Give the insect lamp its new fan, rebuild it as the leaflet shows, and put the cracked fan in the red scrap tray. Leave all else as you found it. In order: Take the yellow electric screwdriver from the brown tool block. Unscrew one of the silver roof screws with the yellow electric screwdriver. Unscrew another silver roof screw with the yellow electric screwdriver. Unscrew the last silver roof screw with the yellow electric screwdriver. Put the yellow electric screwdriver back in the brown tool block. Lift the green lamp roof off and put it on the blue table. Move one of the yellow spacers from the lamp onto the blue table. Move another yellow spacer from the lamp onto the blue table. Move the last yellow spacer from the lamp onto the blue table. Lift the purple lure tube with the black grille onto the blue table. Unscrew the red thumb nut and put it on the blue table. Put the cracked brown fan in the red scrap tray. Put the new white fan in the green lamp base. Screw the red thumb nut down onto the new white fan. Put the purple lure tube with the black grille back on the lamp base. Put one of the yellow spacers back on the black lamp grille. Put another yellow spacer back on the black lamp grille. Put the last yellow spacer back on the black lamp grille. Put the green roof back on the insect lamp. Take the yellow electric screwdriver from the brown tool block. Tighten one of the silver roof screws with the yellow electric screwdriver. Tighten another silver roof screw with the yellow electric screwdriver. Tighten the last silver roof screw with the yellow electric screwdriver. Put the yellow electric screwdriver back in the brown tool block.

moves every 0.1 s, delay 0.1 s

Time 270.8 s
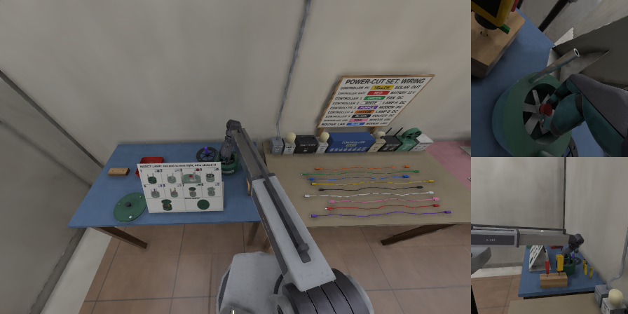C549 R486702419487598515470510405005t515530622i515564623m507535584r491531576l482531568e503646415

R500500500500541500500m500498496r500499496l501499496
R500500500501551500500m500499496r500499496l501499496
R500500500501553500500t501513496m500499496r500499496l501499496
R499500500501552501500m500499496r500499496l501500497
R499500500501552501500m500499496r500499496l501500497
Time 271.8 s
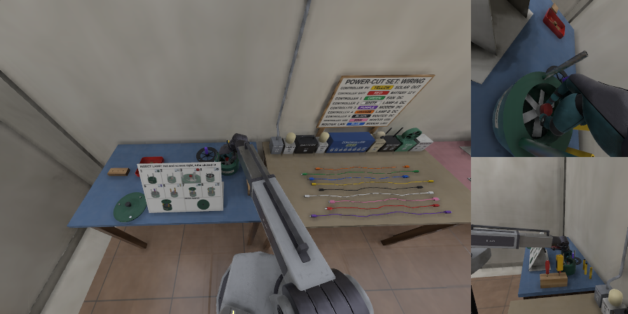C549 R486702420516598510408511538003t515531622i516565622m507532573r492528567l484530558e511645383

R501500501501553499500m500500498r500501497
R501500502501553499500
R501500502501549499500
R501499501502531499500
hold
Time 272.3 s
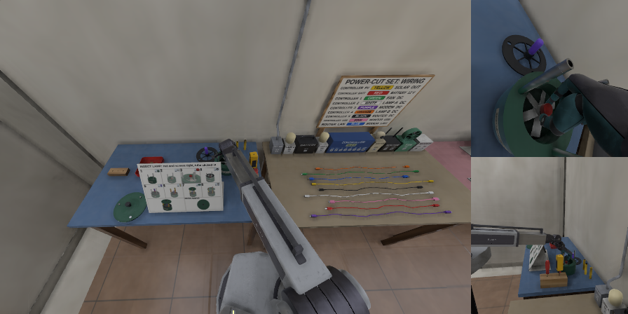C549 R486702420518598493478511597003t515531622i516565622m507532570r492529565l483531557e496645374

hold
hold
hold
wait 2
R501499500499500500500
hold
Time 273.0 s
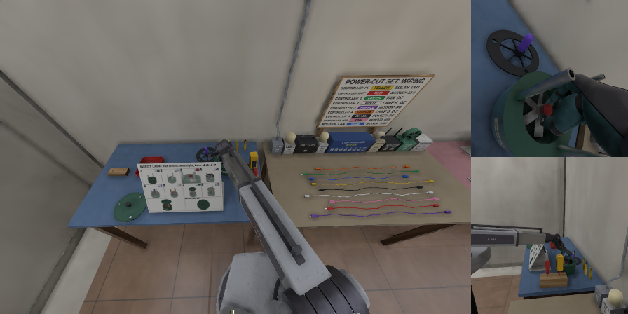C549 R486702420518598493487510599003t515530622i516564622m507532570r492529564l483531557e493645373

hold
Rt501509497i501491498
Rt500503499i500497499r500500499l500500501
Rt500499500i500501500r500501500l499500500
Rr499500500l501500500
Rt500499500r500499500l501500500
Ri500501500r500499500
Rt500497500i500503500
Rt500492500i500509501m500500504r500500503l500500504
Rt500491500i500509501m500501507r500501506l499500509
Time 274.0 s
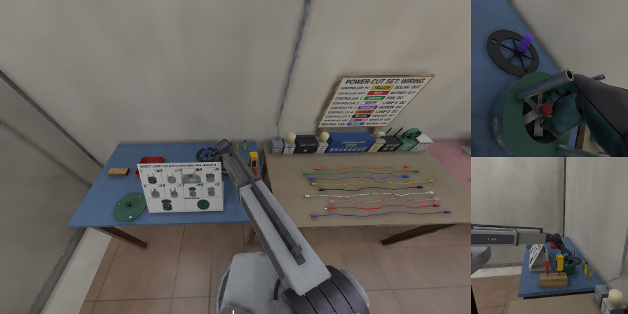C549 R486702420518598492487510599009t515527622i516569623m507532570r492528565l483531557e493645374

Rt500494500i499506500m500500509l499500506
Ri499501500m500503509r499503506l500500506
Rr499502505l501500505
Rm499503506r499502506
Rm499501503r500501503
